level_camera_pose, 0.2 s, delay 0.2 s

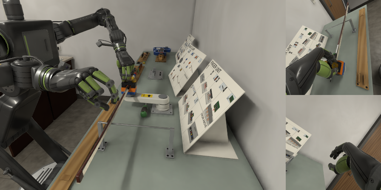R -82 200 388, 70 69 -18, 67 -72 -18, 20, tips 15 29 124, 23 64 125, 7 65 125, -10 40 66, -22 39 59. L -96 303 859, 0 100 0, -50 0 87, 16, tips 15 -32 124, 24 -62 125, 6 -64 126, -10 -42 56, -22 -42 51. Base. Camera 470, 1 42 91, 100 -1 0
R480550347570569482567428482020t500500500i500500500m500500500r500500500l500500500 L476576465500600500450500587016t500500500i500500500m500500500r500500500l500500500 B500500500

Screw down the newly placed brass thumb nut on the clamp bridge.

Ri500499500 L476576465500600500505500600002t499490497i499506498m500506498r500499499
